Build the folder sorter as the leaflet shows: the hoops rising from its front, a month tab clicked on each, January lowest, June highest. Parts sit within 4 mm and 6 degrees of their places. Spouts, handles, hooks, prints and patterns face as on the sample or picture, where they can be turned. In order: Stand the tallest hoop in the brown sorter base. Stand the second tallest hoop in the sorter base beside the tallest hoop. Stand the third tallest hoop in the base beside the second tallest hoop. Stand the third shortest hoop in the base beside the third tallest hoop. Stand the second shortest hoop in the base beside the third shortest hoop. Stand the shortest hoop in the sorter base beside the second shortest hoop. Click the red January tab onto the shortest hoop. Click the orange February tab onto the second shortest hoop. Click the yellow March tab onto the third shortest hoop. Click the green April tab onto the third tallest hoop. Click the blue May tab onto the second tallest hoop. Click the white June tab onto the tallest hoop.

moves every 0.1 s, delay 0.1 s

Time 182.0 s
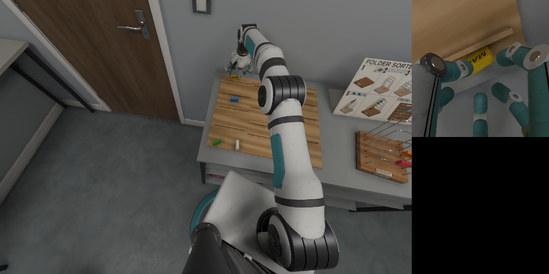C565 R548672431500598522501478598032t500473646i541487647m513518647r487518647l459487646e555588318

R498514498501499500500
R499515498
R500511499
R500506499
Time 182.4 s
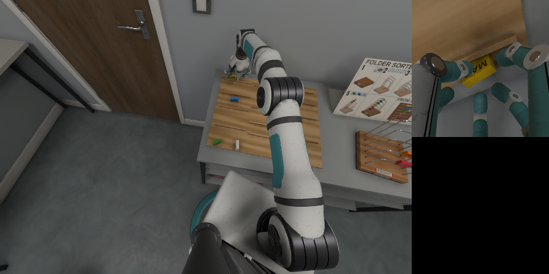C565 R548678431500597522500478597032t500473646i541487647m513518647r487518647l459487646e554591319

R500502498
hold
hold
hold
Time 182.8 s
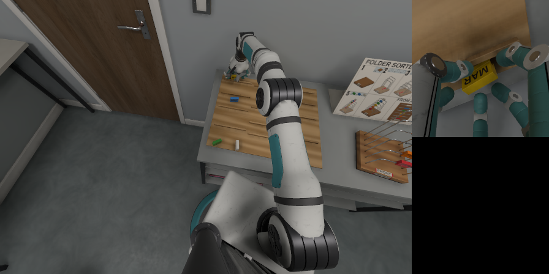C565 R548680431500597523500477597032t500473646i541487647m513518647r487518647l459487646e554591319

Rt500509500i490503500m495494500r504494500l509503501
Rt500511501i493502502l507502502
Rt500512501i493503502m495494500r504494500l507502502
Rt500509500i493503501m496493500r505494500l507502502
Rt500505499i492503501m497495500r504495500l508503501
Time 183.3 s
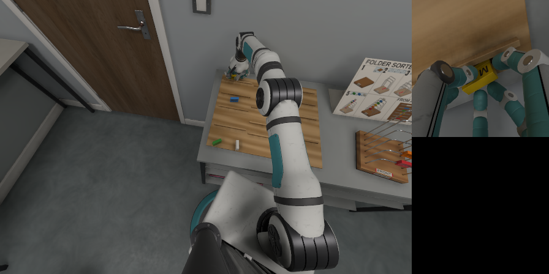C565 R548680431500597523500477597015t500484648i534489648m509513647r491513647l466489648e554591319

Rt500506498i491503500m496493499r505493499l509503500
Rt500508496i490503499m495491497r505491497l511504498
Rt500511495i489503498m494489496r506489495l512504497
Rt500513493i488503497m493487493r508487492l513504496
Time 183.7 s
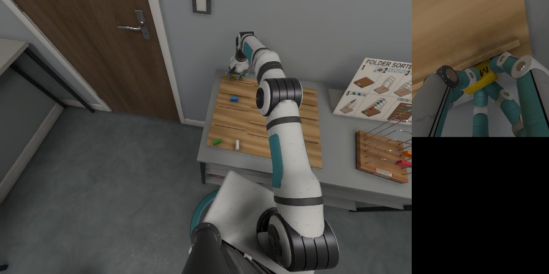C565 R548679432500597523500477597011t500485648i529491650m507511649r493511649l473491650e554591319

Rt500514491m494487492r507487492
Rt500516490m496490494r506488493
hold
hold
